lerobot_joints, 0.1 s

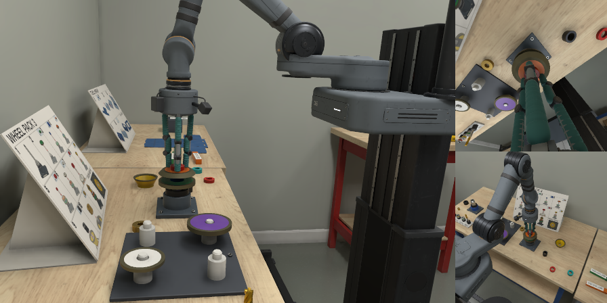R joints 18 -13 41 125 -4 15 -8, 514 -70 132, 0 0 -100, 0 -100 0, 37. Torso joints 935. Base. Camera 535 909 403, -15 -96 -23, -99 15 4
{"j1.pos": 17.6, "j2.pos": -13.4, "j3.pos": 41.2, "j4.pos": 125.3, "j5.pos": -4.0, "j6.pos": 15.4, "j7.pos": -7.8, "grip.pos": 29, "t1.pos": 934.9, "forward.pos": 0.0, "left.pos": 0.0, "turn_left.pos": 0.0}

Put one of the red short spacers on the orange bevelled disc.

{"j1.pos": 17.6, "j2.pos": -13.5, "j3.pos": 40.9, "j4.pos": 125.4, "j5.pos": -4.0, "j6.pos": 15.5, "j7.pos": -7.9, "grip.pos": 60, "t1.pos": 934.9, "forward.pos": 0.0, "left.pos": -0.1, "turn_left.pos": 0.0}
